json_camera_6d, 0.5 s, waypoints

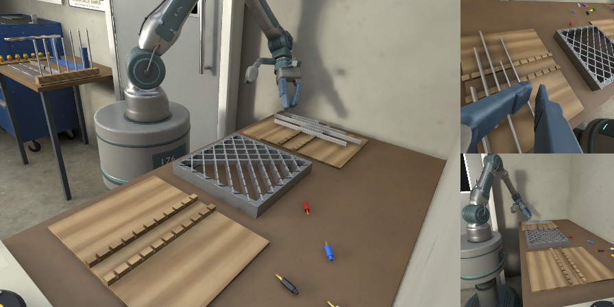R 206 -170 1106, 7 97 -21, -98 2 -21, 11. Base. Camera 1273, 6 -88 -47
{"arm": {"position": [0.206, -0.170, 1.106], "rotation": [0.203, -0.224, -0.953, -0.977, 0.021, -0.213], "gripper": 0.011}, "base": [0.000, 0.000, 0.000]}

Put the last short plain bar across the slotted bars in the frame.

{"arm": {"position": [0.274, -0.180, 1.179], "rotation": [0.593, -0.310, -0.743, -0.682, 0.297, -0.668], "gripper": 0.011}, "base": [0.000, 0.000, 0.000]}
